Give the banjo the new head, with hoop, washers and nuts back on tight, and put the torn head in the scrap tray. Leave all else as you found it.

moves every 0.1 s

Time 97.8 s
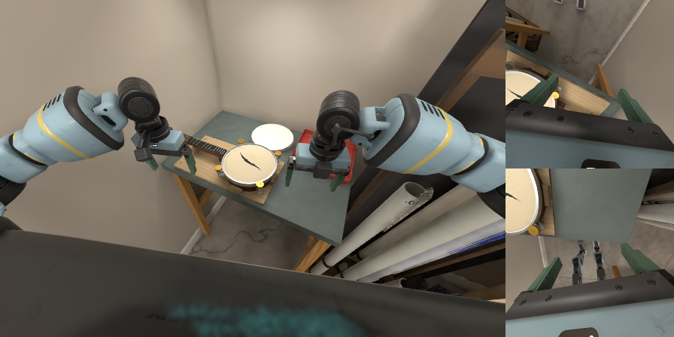C548 R537601326500600500599500488110e607556293 L440600341500600501401500512110e379562297

hold
R500499500 L500499500
R500498500e501502503 L500498500e499503502
Re502506506 L500498500e499507505
R500500500e502511509 L500499500500500500500e498511507
Re502512510 Le498512508
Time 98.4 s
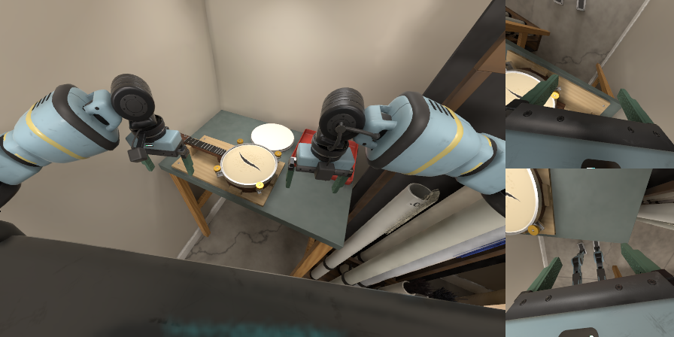C548 R537598322500600499599500488110e607555291 L439596337500600501401500512110e378561295

Re502513511 Le499514509
Re501514511 Le500516510
Re500514511 Le501516510
Re500514510 L500499500e501516510
R500503499e499517510 L501501501e502517510
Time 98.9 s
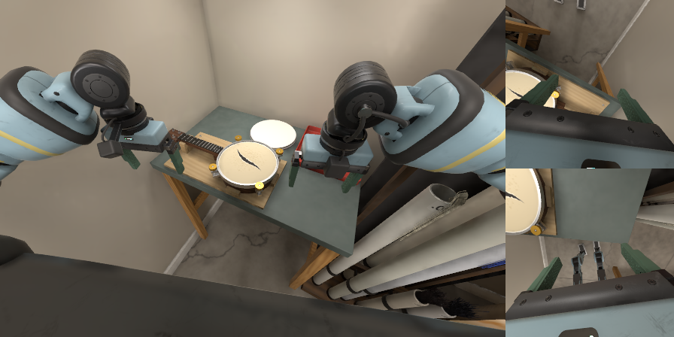C548 R536585315501600501599499488110e608550289 L439584328501600502401501512110e378557292

R504500503500500501500 L504505504e500501499
R503502503
hold
hold
hold
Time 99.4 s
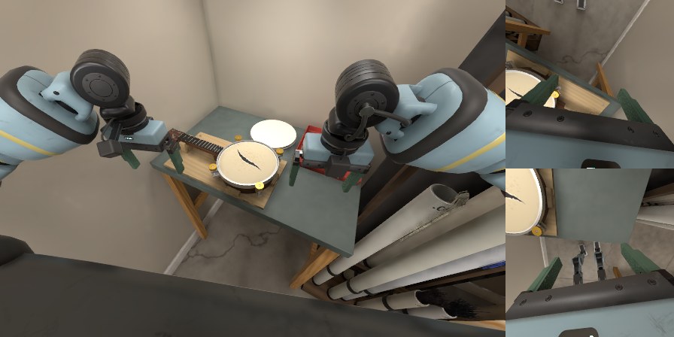C548 R536585315500600502599500488110e607550289 L439585329501600501401500512110e377558292

R502501501
Re501494500
R501502501500500500500
R501500501e502490499
hold
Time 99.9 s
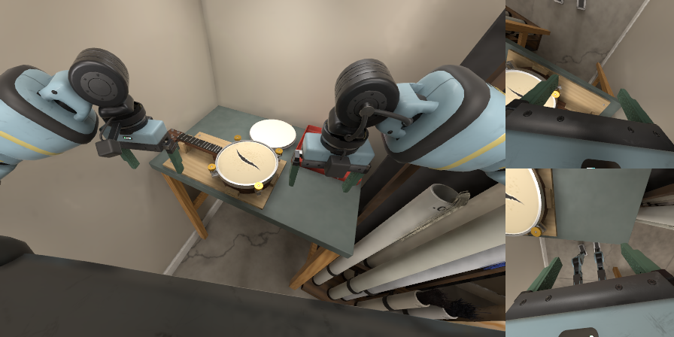C548 R536585315500600502599500488110e607547288 L438585328500600501401500512110e377558291

hold
hold
hold
R500500500
hold
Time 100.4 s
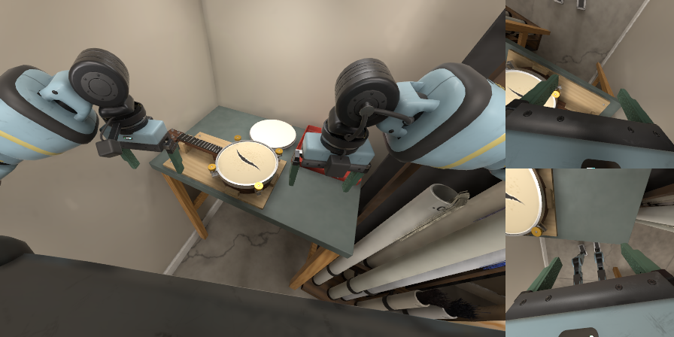C548 R536585315500600502599500488110e607546288 L438585329500600501401500512110e377558291

L503501500500502500500
L515502500501509498500
L534502500501519496500e515498515
L551502499502530496500e525494523
L559501496504536496500e531492526
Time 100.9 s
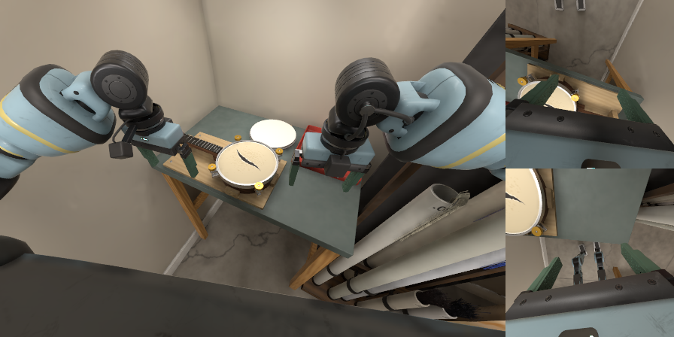C548 R536585315500600502599500488110e607546288 L452585329505600502408504539110e384557298

L557501492504535496500e532491524
L547502490503530496500e525492518
L530501493502520497500e517494511
L513500497501509499500
hold
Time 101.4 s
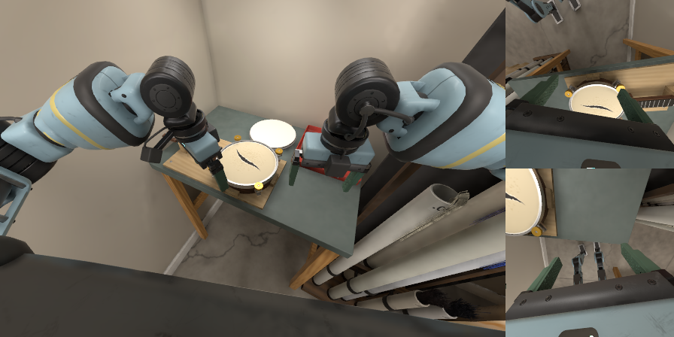C548 R536585315500600502599500488110e607546288 L473586325511599504435504576110e395553306

hold
hold
hold
hold
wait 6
B500501499
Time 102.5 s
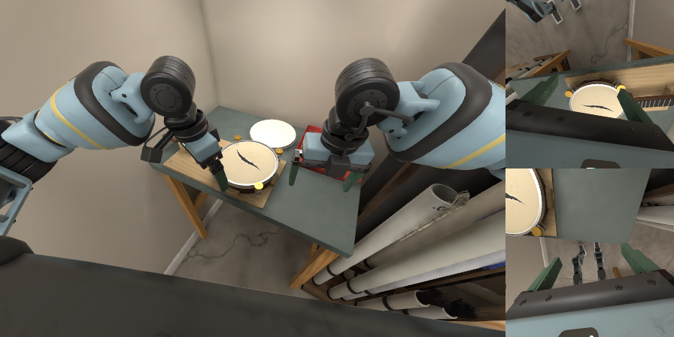C548 R536585315500600502599500488110e607546288 L473586325511599504435504576110e395553306

B501506494
B503513486
B505521479
L498501501 B507527474
B507530470
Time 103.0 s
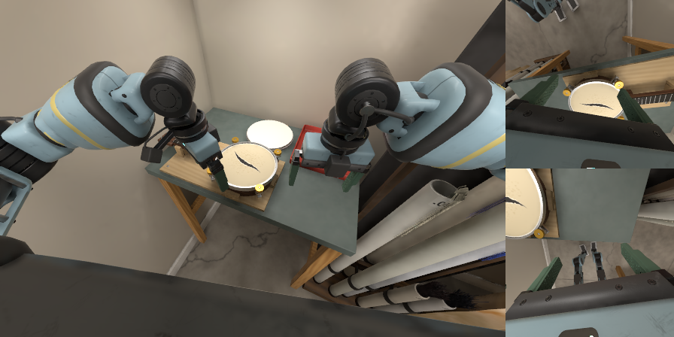C548 R536585315500600502599500488110e607546288 L473586325511599504435504576110e395553306

B507531468
B507531468
B507528471
B506523477
B504516484
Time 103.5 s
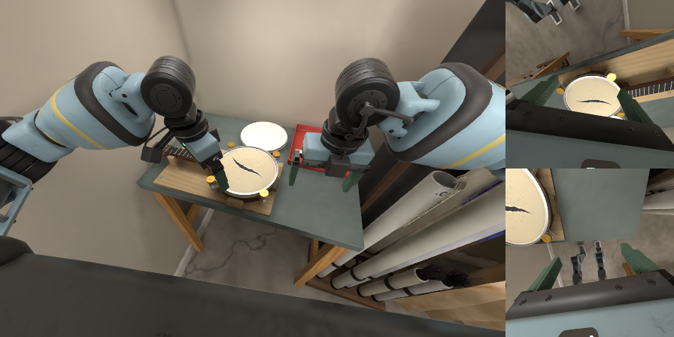C548 R536585315500600502599500488110e607546288 L473586325511599504435504576110e395553307

B502508491
hold
hold
hold
hold
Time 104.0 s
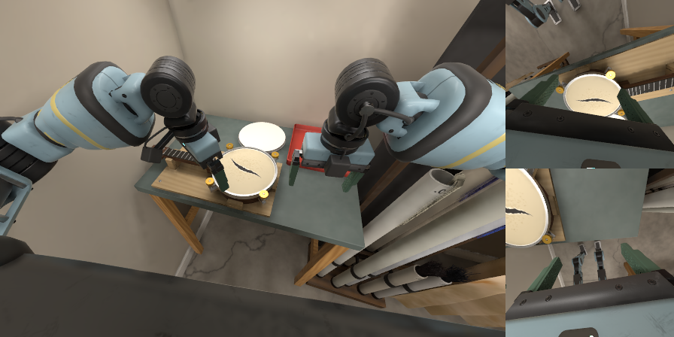C548 R536585315500600502599500488110e607546288 L473586325511599504435504576110e395553306

hold
hold
hold
R498502506500524500460e498487501 L500502501500513500460
R495504514500548500460e494486504 L498503502500526501460
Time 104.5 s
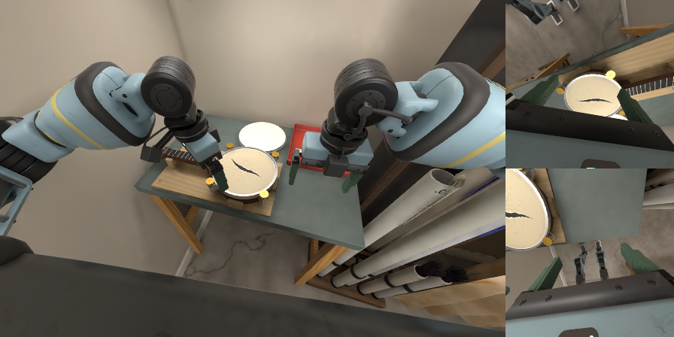C548 R536585315500600501599500483109e607544288 L473586325511599504437504577110e395554306

R494505519500556500460e491494506 L497504502500531501460
R494507520499556501460 L498506503499531501460
R494506521500556501472 L498505504500531501463
R493508520500557500500 L497506504500531501500
R492507520500557500500 L497507504501531501500
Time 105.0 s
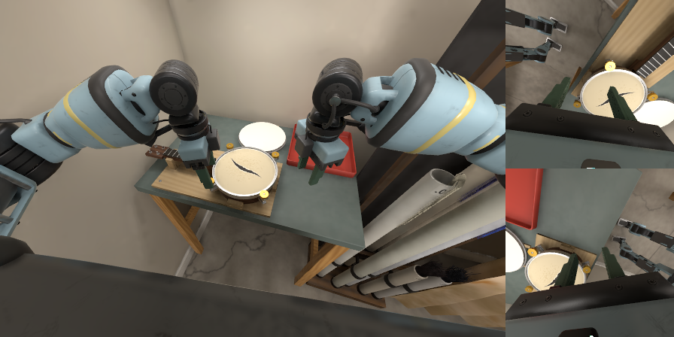C548 R532589327501600500524500403045e600544292 L471589327509600497495504600066e396555306

R493507521500556500500 L497507504501531501500
R493507521501556500500 L496507505501531501500
R493507521501557500500 L496508506501531501500
R493506521500557501500e486500506 L496508506501531501500
R493506521500556501500 L496507506501531501500
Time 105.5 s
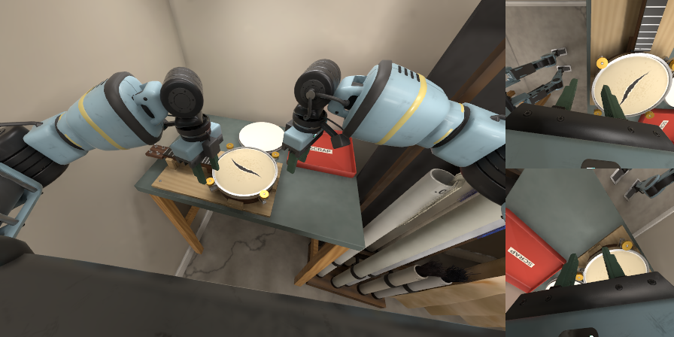C548 R528593338500600499426500433045e592545296 L469593330504600495551503586045e397557307

R493506521501556500500 L497507505501531500500e500498500
R493507521501557500500 L497508505501531500500
R493507521500557500500 L496507506501531500500
R493508521500556500500 L497508506501531500500
R493507521500556500500 L497508506502531500500
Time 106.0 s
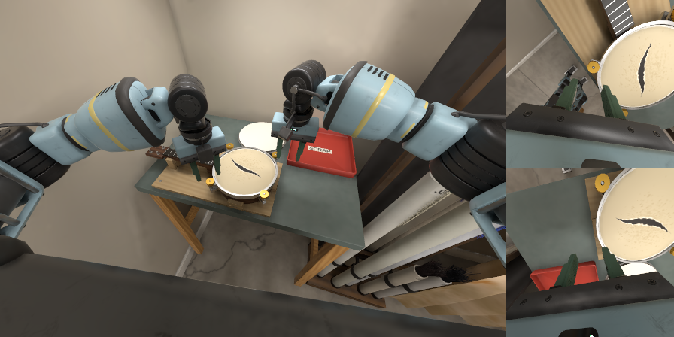C548 R524596350500600499405500532045e582547299 L467597333500600496590502543045e398557307

R493507521500557500500 L497507506502531500500
R493506521501557500500 L497506506501531499500
R493506521501557499500 L497506505501531499500
R493507521500556500500 L497506504501531499500
R493507520500556500500 L498505504501532499500
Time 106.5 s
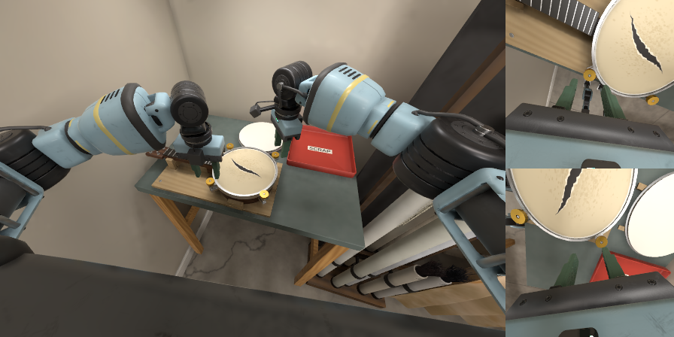C548 R520600361500600500483500599045e569548301 L466601336499600498599501485045e397558306

R494506518500557500500 L498504504501531499500e497497499
R495505515500553500500 L499503503501529499500
R497503509500533500500 L499502502501518499500
hold
L500500500500501500500
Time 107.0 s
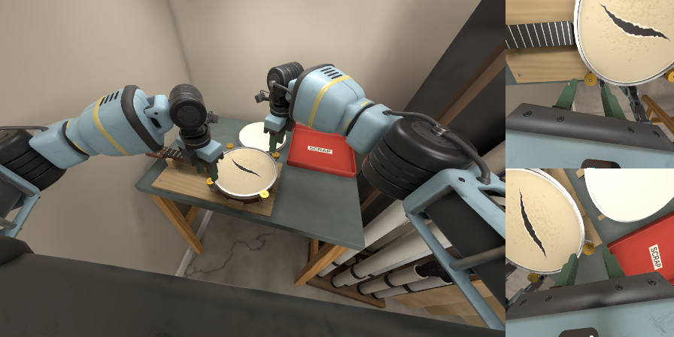C548 R518602368500600500553501585045e557548302 L465602338500600500585500448045e396558306

hold
hold
hold
hold
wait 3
R500509498500501500492 L501507499500500500492
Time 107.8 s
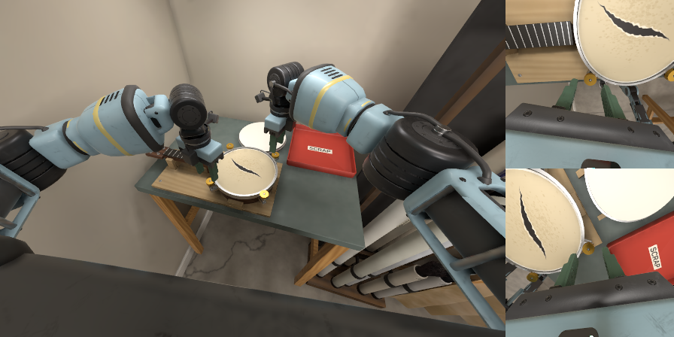C548 R518602368500600500552500585045e558548302 L465602338500600500585500448045e396558306

R501518496 L501515499
R501521497 L501518500
R500516500 L501515501
R499511500 L500511500
R499505500 L499506500
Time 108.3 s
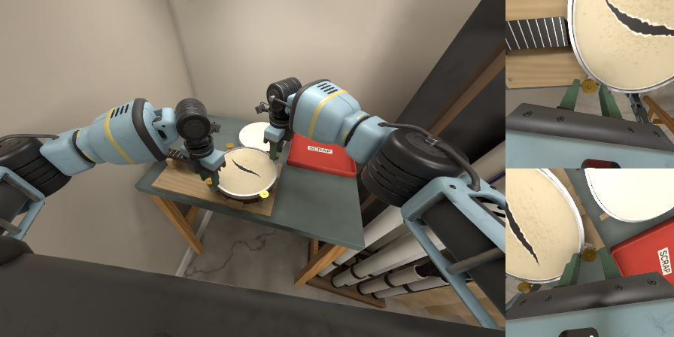C548 R518611367500600500553500585037e559553301 L466610337500600500585500448037e396561305

hold
R500501500
R500501500500500499463 L500500500500499500463
R500500500
hold
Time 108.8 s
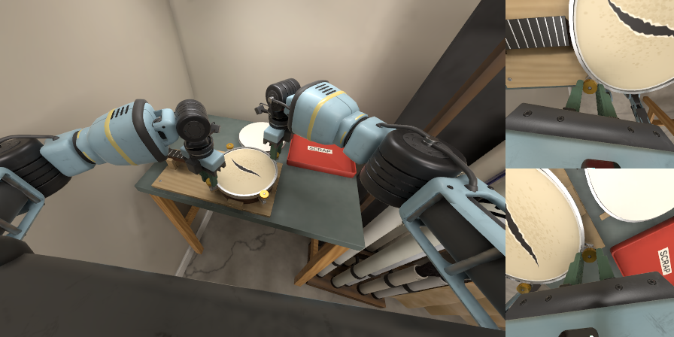C548 R518611367501600500553500585025e558553301 L465610338500600500586500448025e396562305

hold
hold
R500499500500498501500 L500500500500499500500
R500499500500496501500 L500500500500497500500
R500499500500495500500 L500500500500495500500
R500499500500495500500 L500500500500494500500
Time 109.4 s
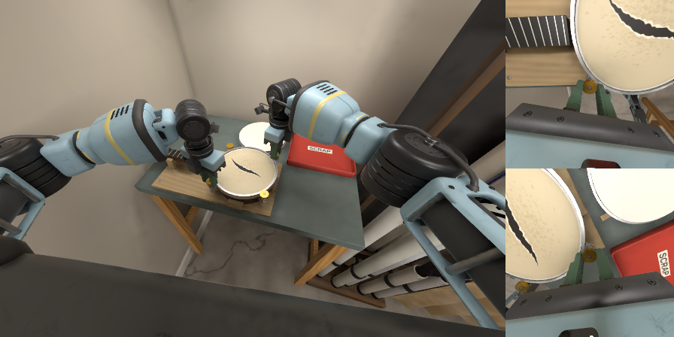C548 R518611367500600500550500586024e559553301 L465610338500600500587500450024e396562305

R500499500500495500500 L500500500500494500500
R500499500500495500500 L500500500500495500500
R500499500500495500500 L500500500500495500500
R500499500501495500500 L500500500500495500500
R500499500501495500500 L500500500500495500500
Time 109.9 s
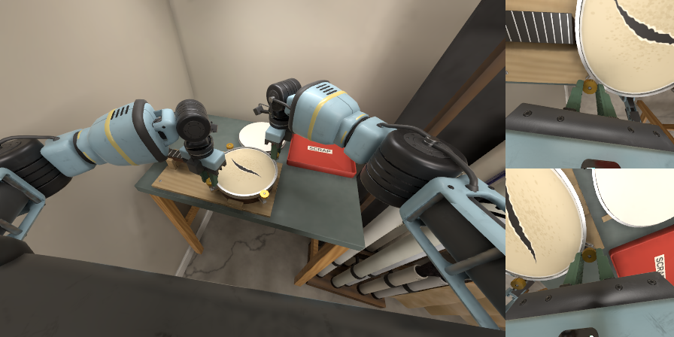C548 R518611367500600500544500590024e559553301 L465610338500600500590500457024e396562305

R500499499500495499500 L500500500500495500500
R500499499500494499500 L500500499500494500500
R500499499500493500500 L500500499500494500500
R500499500500493500500 L500500500500494500500
R500499500500493500500 L500500500500493500500
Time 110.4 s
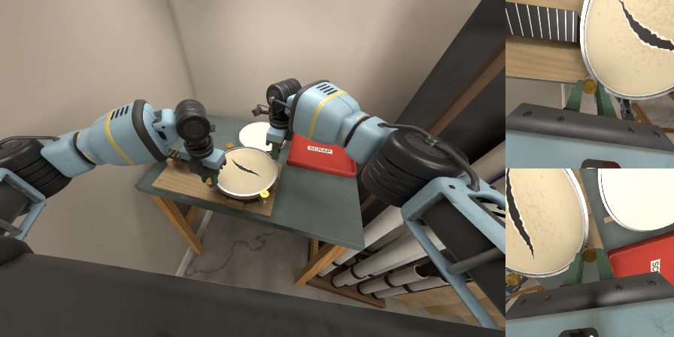C548 R518611367500600500536500593025e559553301 L465610337500600500593500464025e396562305

R500499500500492500500 L500500500500491500500
R500499500500492500500 L500500500500491500500
R500499499500494500500
hold
hold
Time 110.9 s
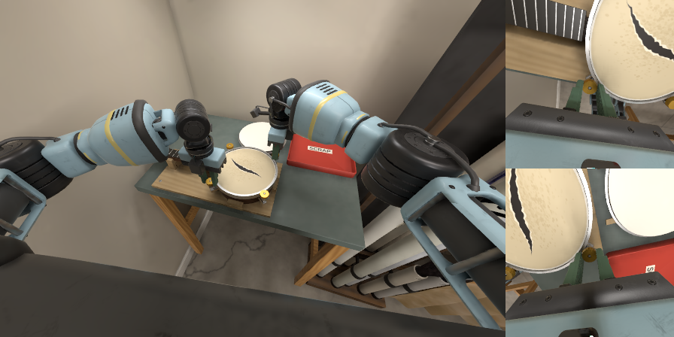C548 R518611367500600500527500596025e559553301 L465610337500600500596500473025e396562305

R499499500500486500500 L500500500500485500500
R499499500500475500500 L500500500500474500500
R499499499500480500500 L500500500500480501500e500498501
R500499499500489500500 L500500499500490501500
R500500499500494500500 L500500499500494500500
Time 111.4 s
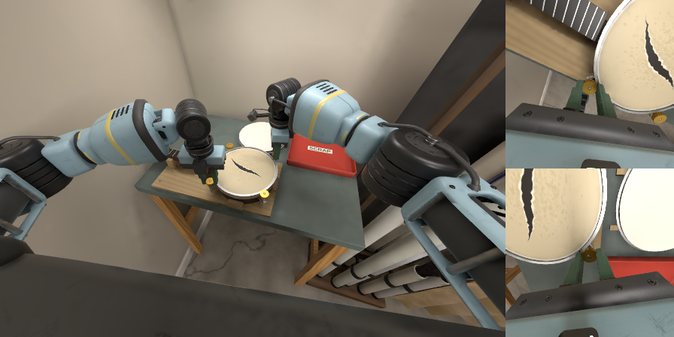C548 R518611367500600500501500600025e559553301 L465610337500600500600500500024e396562305

R500500499500495500500 L500500499500495500500
R500500499500495500500 L500500500500495500500
R500500499500495500500 L500500500500495500500
R500500499500495500500 L500500500500495500500
R500500499500495500500 L500500500500495500500
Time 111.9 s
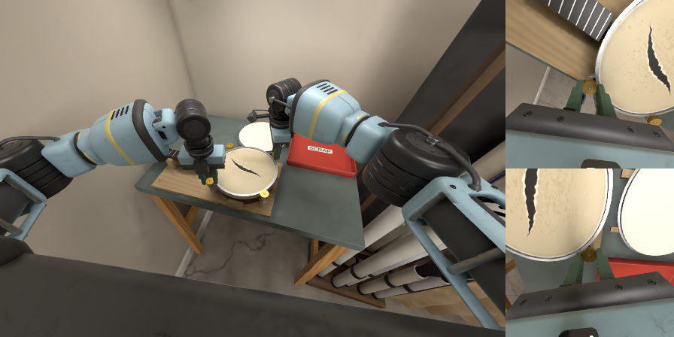C548 R518611367500600501494499600024e559553301 L465610337500600500600500507024e396562305

R499500499500495500500 L500500500500495500500
R499500499500495500500 L500500500500495500500
R499500499500495500500 L500500500500494500500
R500500499499494500500 L500500499500494500500
R500500499499493500500 L500500499500493500500
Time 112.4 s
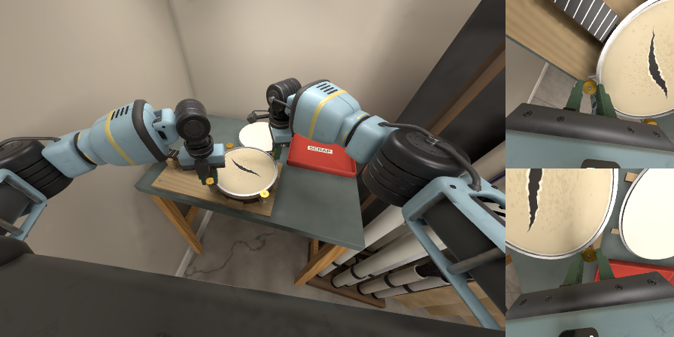C548 R518611367500600501488499599025e559553301 L465610337500600500599500513025e396563305

R500500499500493500500 L500500500500493500500
R500500499500492500500 L500500500500492500500
R500500499500491500500 L500500500500491500500
hold
hold
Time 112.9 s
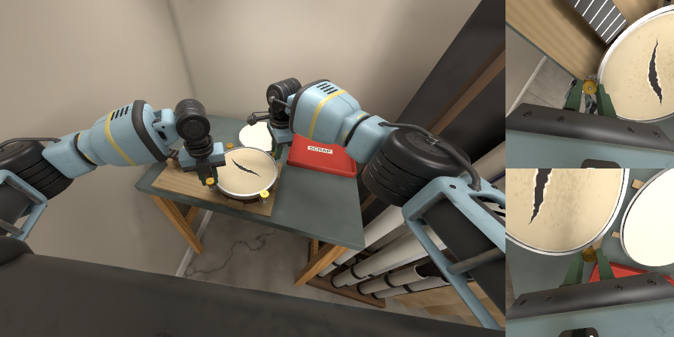C548 R518611367500600500476500597025e559553301 L466610337500600500597500525025e396563305

R500500499500499500510 L500500500500499501510
R500500499500499500506 L500500500500499501506
L500500499500499500500
hold
R500500500500502500500 L500500500500502500500
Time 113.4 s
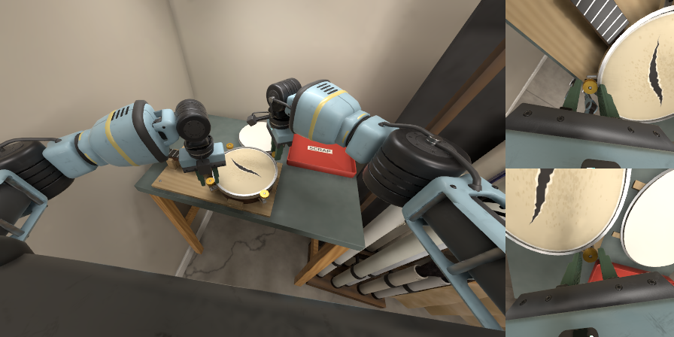C548 R518611367500600500475500597031e559553301 L465610337500600500597500526031e396563305

R500500501500516500500 L500500500500516500500
R499501501500528500469 L500501500500528500469
R499501500500521500500 L500501500500521500500
hold
hold
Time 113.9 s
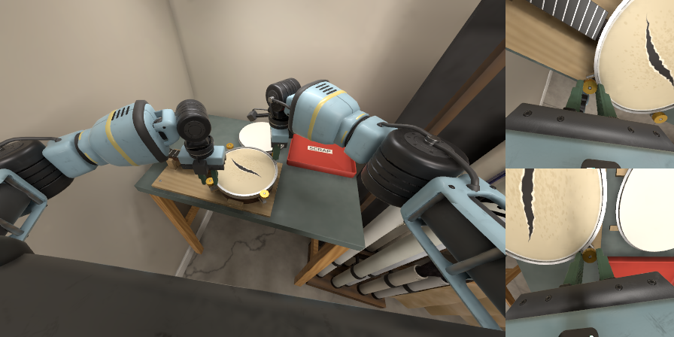C548 R517611367500600501503499600025e559553301 L465610337500600500600500498024e396563305

hold
R500501500499499500500 L500501500500499500500
R500501500499497500500 L500501500500497500500
R500501500500495500500 L500501500500495500500
R500501500500494500500 L500501500500495500500
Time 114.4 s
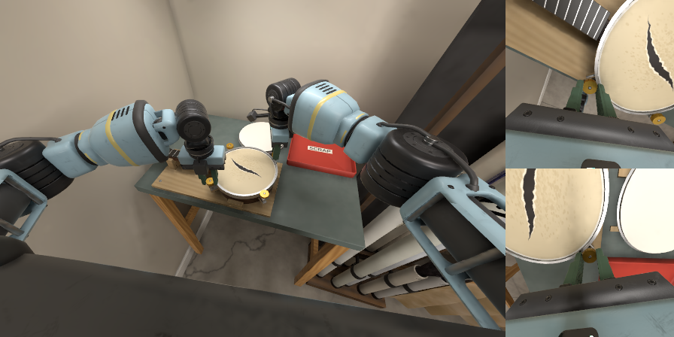C548 R517611367500600500499500600024e558553301 L465610337500600500600500502024e396563305

R500501500500495500500 L500501500500495500500
R500501500500495500500 L500501500500495500500
R500501500500495500500 L500501500500495500500
R500501500500495500500 L500501500500495500500
R500501500500495500500 L500501501500495500500
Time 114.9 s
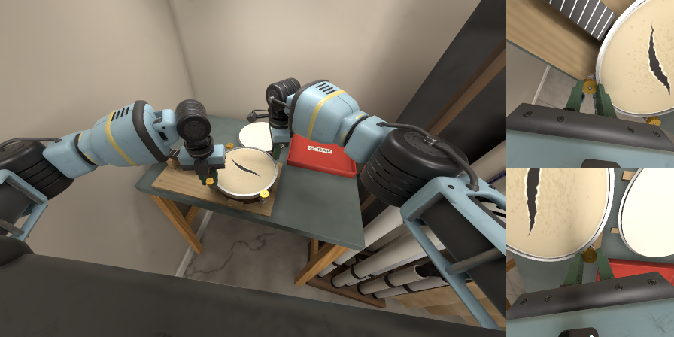C548 R517611367500600500493500600024e559553301 L466610337500600500600500509024e396563305

R500501500500494500500 L500501501500495500500
R500501500500494500500 L500501501500495500500
R500501500500494500500 L500501501500494500500
R500501500500493500500 L500501500500493500500
R500501500500493500500 L500501500500493500500
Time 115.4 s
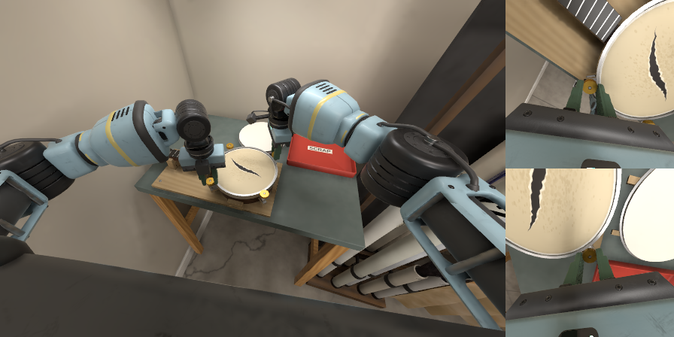C548 R517611367500600500485500599024e559553301 L466610337500600500599500516024e396563305

R500501500500492500500 L500501500500492500500
R500501500500491500500 L500501501500491500500
hold
hold
R500501500500493500500 L500501500500494500500
